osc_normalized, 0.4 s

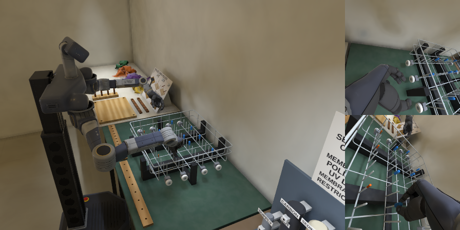R 540 -289 151, 23 -1 -97, 33 94 7, 0, tips 16 36 124, 16 57 126, 7 45 63, -10 43 56, -22 42 51. L 537 251 172, -16 -87 -47, -90 -6 43, 46, tips 14 -16 124, 23 -77 125, 6 -78 125, -10 -40 66, -22 -39 59. Base. Camera 264 -1349 986, 21 85 -48, 97 -23 0

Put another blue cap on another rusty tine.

[0.000, -0.002, 0.017, 0.002, 0.010, 0.000, 0.97, -0.009, -0.075, 0.018, -0.009, 0.077, 0.022, 0.000, 0.000, 0.000, 0.000, 0.000, 0.000, 0.000, 0.000, 0.000, 0.000, 0.000, 0.000, 0.000, 0.000, 0.000, 0.04, 0.000, 0.000, 0.000, 0.000, 0.000, 0.000, 0.000, 0.000, 0.000, 0.000, 0.000, 0.000, 0.000, 0.000, 0.000, 0.000, 0.000, 0.000]
